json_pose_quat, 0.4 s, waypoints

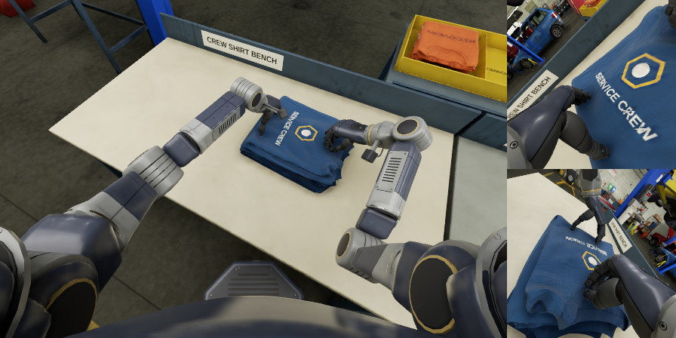R 517 -255 98, 10 17 -98, 74 64 19, 3, tips 15 38 124, 21 56 125, 4 56 125, -13 56 122, -27 58 110. L 639 -61 80, 0 -1 -100, -82 57 -1, 96, tips 16 9 123, 21 -106 124, 4 -107 125, -13 -107 121, -28 -103 103. Base. Head 0 60. Camera 100 -1 684, 50 0 -87, 0 -100 0
{"right": {"position": [0.517, -0.255, 0.098], "rotation": [0.010, 0.411, 0.906, 0.099], "gripper": 0.003, "thumb": [0.015, 0.038, 0.124], "index": [0.021, 0.056, 0.125], "middle": [0.004, 0.056, 0.125], "ring": [-0.013, 0.056, 0.122], "little": [-0.027, 0.058, 0.110]}, "left": {"position": [0.639, -0.061, 0.080], "rotation": [0.000, 0.463, -0.886, 0.005], "gripper": 0.096, "thumb": [0.016, 0.009, 0.123], "index": [0.021, -0.106, 0.124], "middle": [0.004, -0.107, 0.125], "ring": [-0.013, -0.107, 0.121], "little": [-0.028, -0.103, 0.103]}, "base": [0.000, 0.000, 0.000], "head": [-0.001, 1.050]}

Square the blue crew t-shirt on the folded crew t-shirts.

{"right": {"position": [0.505, -0.247, 0.095], "rotation": [0.007, 0.418, 0.903, 0.094], "little": [-0.027, 0.057, 0.110]}, "left": {"position": [0.639, -0.060, 0.079], "rotation": [0.000, 0.463, -0.886, 0.004], "thumb": [0.015, 0.008, 0.123], "index": [0.021, -0.107, 0.124], "middle": [0.004, -0.108, 0.126], "little": [-0.028, -0.104, 0.102]}}
